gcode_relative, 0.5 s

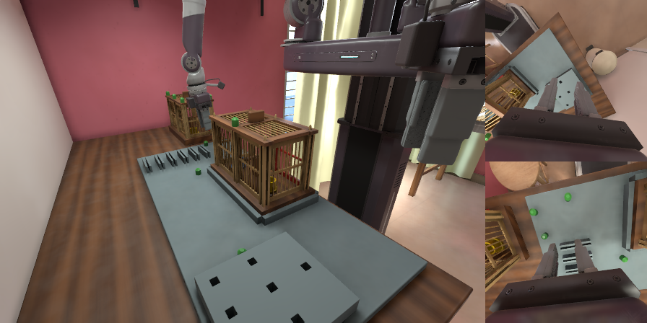R 357 -355 903, -13 1 -99, 0 100 1, 34. L 366 339 1045, 1 0 -100, 71 71 0, 34. Base. Camera 650 434 1137, -45 -79 -43, -86 51 -3

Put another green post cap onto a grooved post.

T1 G91 G1 X-7.7 Y-57.5 Z-55.7 A0.1 B1.7 C0.2 S34.0
T2 G91 G1 X0.0 Y-0.8 Z0.3
